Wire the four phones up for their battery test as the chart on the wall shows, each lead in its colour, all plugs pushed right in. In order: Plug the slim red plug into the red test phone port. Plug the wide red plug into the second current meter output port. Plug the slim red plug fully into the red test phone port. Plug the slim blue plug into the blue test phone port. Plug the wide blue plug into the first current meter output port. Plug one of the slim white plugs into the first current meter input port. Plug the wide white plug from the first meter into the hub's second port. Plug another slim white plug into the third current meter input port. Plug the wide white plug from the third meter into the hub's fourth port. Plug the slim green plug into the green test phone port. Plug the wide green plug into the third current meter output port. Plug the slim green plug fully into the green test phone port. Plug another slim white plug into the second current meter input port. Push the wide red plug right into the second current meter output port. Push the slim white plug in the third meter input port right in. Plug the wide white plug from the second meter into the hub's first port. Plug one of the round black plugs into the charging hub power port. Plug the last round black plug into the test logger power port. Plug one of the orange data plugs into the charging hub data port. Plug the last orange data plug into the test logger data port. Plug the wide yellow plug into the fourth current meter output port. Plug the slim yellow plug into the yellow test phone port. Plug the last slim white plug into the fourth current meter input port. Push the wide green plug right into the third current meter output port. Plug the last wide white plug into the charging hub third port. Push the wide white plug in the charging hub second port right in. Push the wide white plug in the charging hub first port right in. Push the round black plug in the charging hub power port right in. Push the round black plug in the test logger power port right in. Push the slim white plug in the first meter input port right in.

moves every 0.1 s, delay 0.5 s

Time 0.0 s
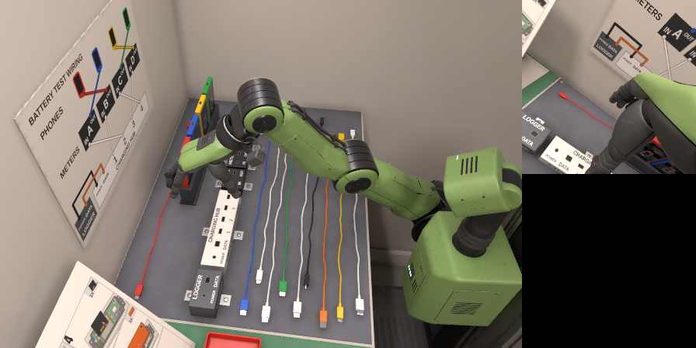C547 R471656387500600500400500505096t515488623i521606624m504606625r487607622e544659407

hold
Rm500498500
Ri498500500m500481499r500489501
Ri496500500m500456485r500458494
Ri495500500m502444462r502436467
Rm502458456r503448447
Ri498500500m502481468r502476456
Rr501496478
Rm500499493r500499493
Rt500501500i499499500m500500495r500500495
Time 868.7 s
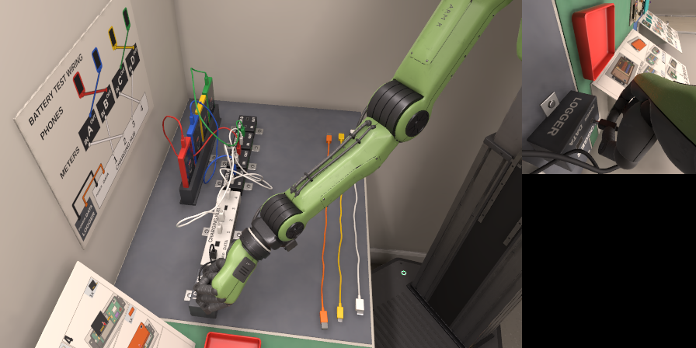C547 R468691356419556514487506401001t517534606i519556609m506545563r490543555e561626409

R499501500
R500501500
R501501501
R501501500
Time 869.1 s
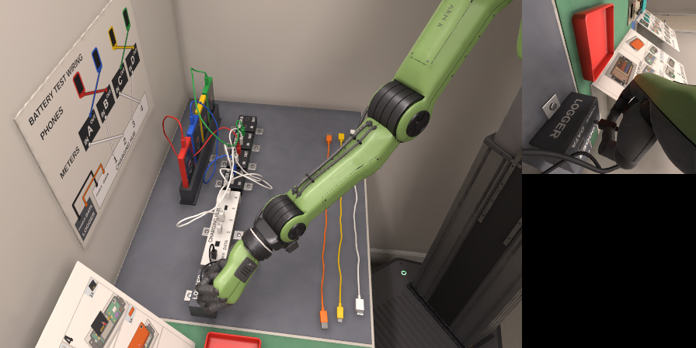C547 R468692356418556514486504401001t517534606i519556609m506545563r490543555e561626410

R500502500
R500502500
Rt502511494i503488493
R501503501t502513493i503486492
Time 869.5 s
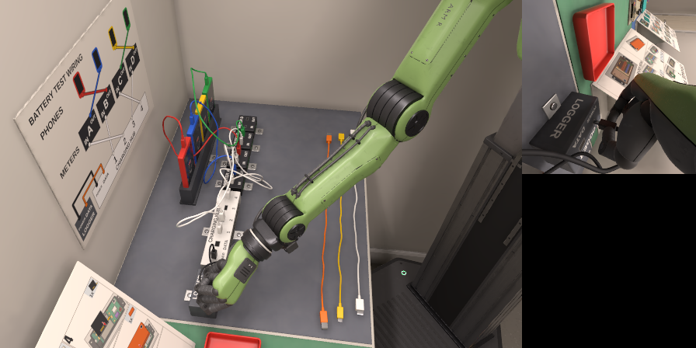C547 R468692356418556514486504401001t517534606i519556609m506545563r490543555e560625409

Rt502515491i503485490
Rt503518490i504483488
Rt503519489i505481487
Rt503521487i504479485
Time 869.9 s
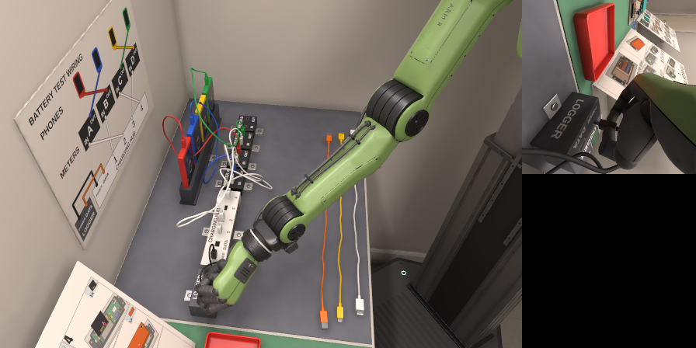C547 R468692356418556514486504401001t517534606i518556609m506545563r490543555e560625409

hold
hold
R500503500
R500504500
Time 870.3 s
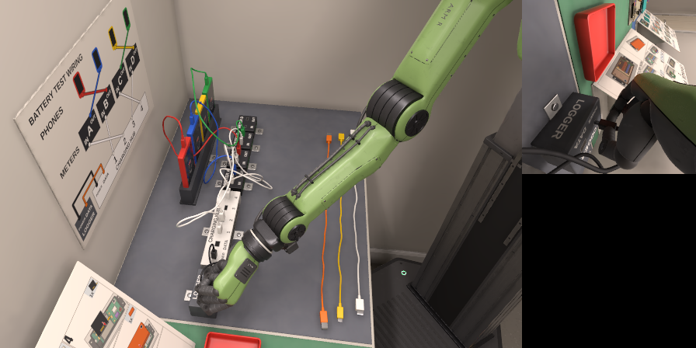C547 R468693356418556514486504401001t517535606i519556609m506545563r490543555e560625409

R501505501
R502505502
R502505502
R502506503
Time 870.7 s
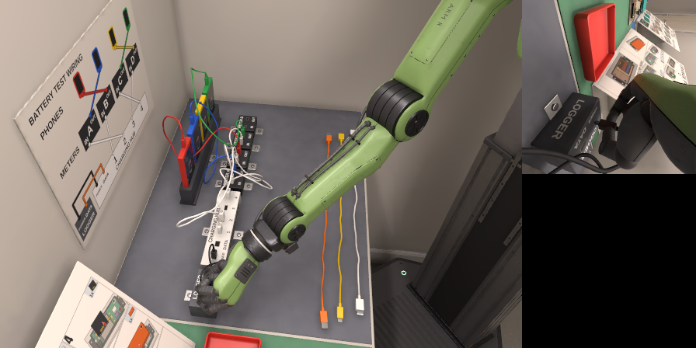C547 R468693356418556514486504401001t517535606i519556609m506545563r490543555e560625409

R502507503
R501507503
R501507503
R502508503
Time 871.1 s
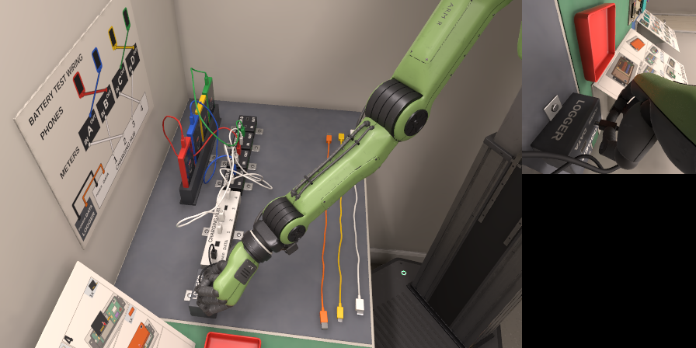C547 R468693355418555513486504401001t517535606i519556609m506545563r490543555e560625409

R502508502
R502508502
R503508503
R503509503
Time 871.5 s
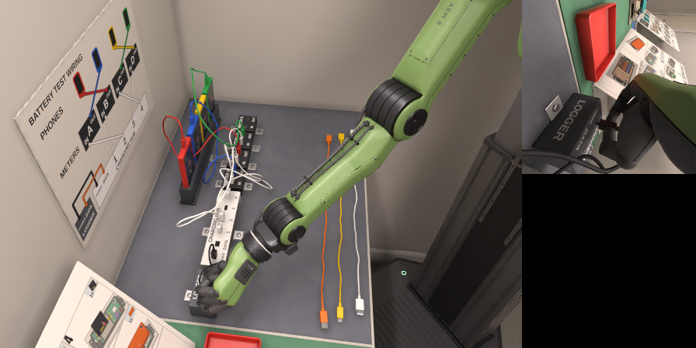C547 R468693356418555513486504401001t517535606i519556609m506545563r490543555e559624409

R503509504
R504510504
R503511505501500498500
hold
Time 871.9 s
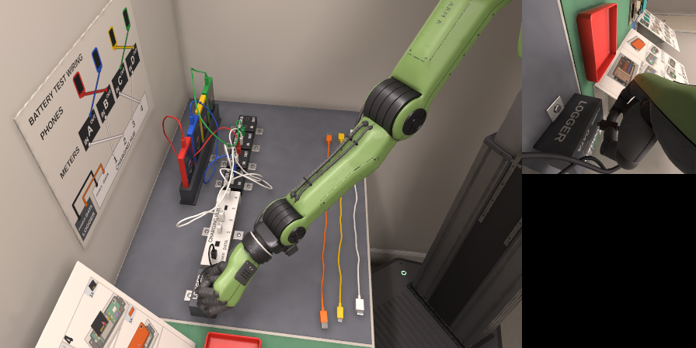C547 R468694355418555513486504401000t516535606i519556609m506545563r490543555e558624408

R503511505
R503511504
hold
hold
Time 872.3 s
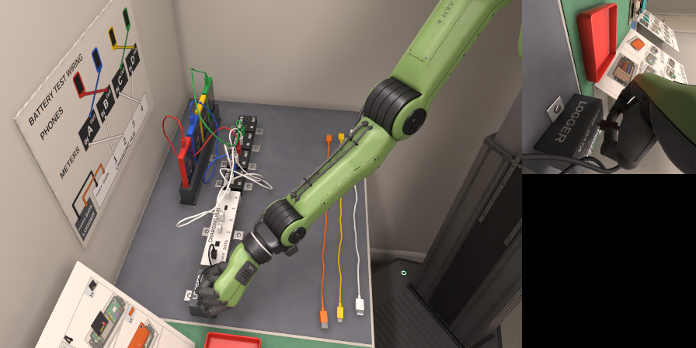C547 R468694355417555513486503401000t515535606i519556609m506545563r490543555e558624408

hold
R503508504
hold
Ri505478483
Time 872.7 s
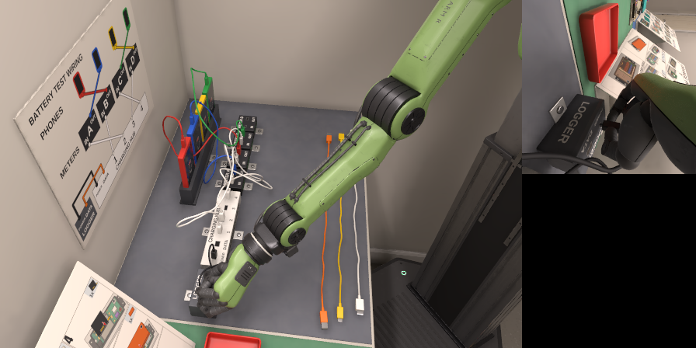C547 R468695355418555513486503401000t514535606i519556610m506545563r490543555e557623408

R502505503t505518490i504481486m500500501r500500501
R500502502t504510495i502491492m500499505r500499505
R499500501t503500500i500502497m500499509r500496507
Rt503497501i500505498m500501508r500497507
R500499501500500501500t502496501i499505499m500500506r500499506
R500496500499500505500i499504500m500500502r500501505
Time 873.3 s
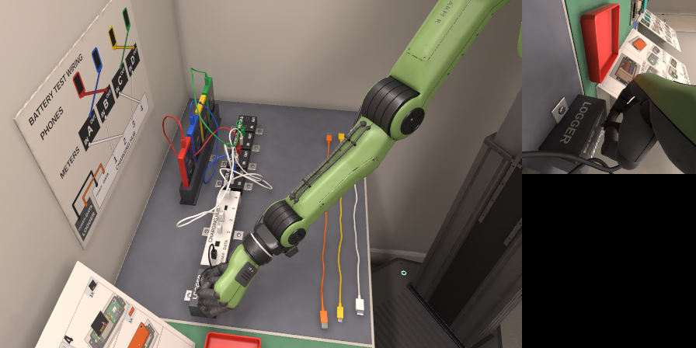C547 R468695356418556513486503401000t515535606i519556610m506545563r490543555e557623408

R499495500498500506500i499501500m500500502r500501503
R499495500498500506500m500500502r500500501
R498497500499500504500t500501500
R499499500
